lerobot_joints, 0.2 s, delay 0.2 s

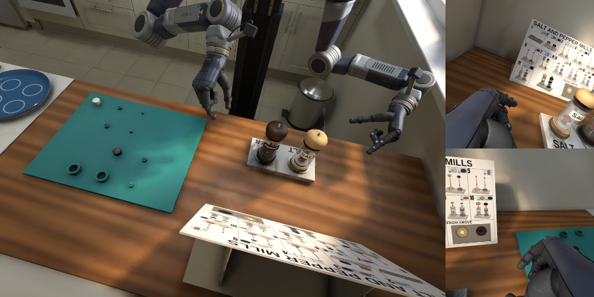R joints 30 44 -79 113 7 -91 99, 488 -32 1010, 24 41 -88, 87 -50 0, 25, tips 15 19 125, 15 75 126, 6 44 74, -10 40 66, -21 39 59. L joints 79 15 -18 84 71 -93 -12, 403 391 951, 30 -81 -50, -94 -34 0, 72, tips 15 12 123, 15 -106 124, 6 -44 74, -10 -40 66, -22 -39 59. Torso joints 652. Base. Camera 928 48 1463, -57 -8 -82, -24 97 7
{"right_j1.pos": 30.0, "right_j2.pos": 43.6, "right_j3.pos": -78.9, "right_j4.pos": 112.7, "right_j5.pos": 6.9, "right_j6.pos": -91.2, "right_j7.pos": 99.1, "right_grip.pos": 26, "right_thumb_x.pos": 14.9, "right_thumb_y.pos": 19.0, "right_thumb_z.pos": 124.7, "right_index_x.pos": 14.6, "right_index_y.pos": 74.8, "right_index_z.pos": 125.8, "right_middle_x.pos": 6.5, "right_middle_y.pos": 43.5, "right_middle_z.pos": 73.9, "right_ring_x.pos": -9.8, "right_ring_y.pos": 40.3, "right_ring_z.pos": 66.3, "right_little_x.pos": -21.0, "right_little_y.pos": 39.4, "right_little_z.pos": 59.4, "left_j1.pos": 78.6, "left_j2.pos": 15.2, "left_j3.pos": -17.6, "left_j4.pos": 84.0, "left_j5.pos": 71.4, "left_j6.pos": -93.2, "left_j7.pos": -11.6, "left_grip.pos": 75, "left_thumb_x.pos": 15.1, "left_thumb_y.pos": 12.3, "left_thumb_z.pos": 123.0, "left_index_x.pos": 15.3, "left_index_y.pos": -105.6, "left_index_z.pos": 123.7, "left_middle_x.pos": 6.2, "left_middle_y.pos": -43.7, "left_middle_z.pos": 74.2, "left_ring_x.pos": -9.7, "left_ring_y.pos": -40.2, "left_ring_z.pos": 66.0, "left_little_x.pos": -21.6, "left_little_y.pos": -38.6, "left_little_z.pos": 59.4, "t1.pos": 651.9, "forward.pos": 0.0, "left.pos": 0.0, "turn_left.pos": 0.0}

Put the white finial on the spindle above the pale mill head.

{"right_j1.pos": 66.0, "right_j2.pos": 43.0, "right_j3.pos": -90.7, "right_j4.pos": 118.3, "right_j5.pos": 23.4, "right_j6.pos": -70.5, "right_j7.pos": 72.6, "right_grip.pos": 20, "right_thumb_x.pos": 14.9, "right_thumb_y.pos": 21.2, "right_thumb_z.pos": 124.7, "right_index_x.pos": 15.7, "right_index_y.pos": 72.1, "right_index_z.pos": 125.6, "right_middle_x.pos": 6.5, "right_middle_y.pos": 43.5, "right_middle_z.pos": 74.9, "right_ring_x.pos": -9.8, "right_ring_y.pos": 40.3, "right_ring_z.pos": 65.3, "right_little_x.pos": -21.0, "right_little_y.pos": 38.4, "right_little_z.pos": 59.4, "left_j1.pos": 78.5, "left_j2.pos": 15.2, "left_j3.pos": -17.6, "left_j4.pos": 83.9, "left_j5.pos": 71.4, "left_j6.pos": -93.1, "left_j7.pos": -11.7, "left_grip.pos": 75, "left_thumb_x.pos": 15.1, "left_thumb_y.pos": 12.0, "left_thumb_z.pos": 123.1, "left_index_x.pos": 15.4, "left_index_y.pos": -105.7, "left_index_z.pos": 124.1, "left_middle_x.pos": 6.0, "left_middle_y.pos": -43.3, "left_middle_z.pos": 74.7, "left_ring_x.pos": -9.8, "left_ring_y.pos": -40.2, "left_ring_z.pos": 65.9, "left_little_x.pos": -21.4, "left_little_y.pos": -38.6, "left_little_z.pos": 60.0, "t1.pos": 652.7, "forward.pos": 0.0, "left.pos": 0.0, "turn_left.pos": 0.0}
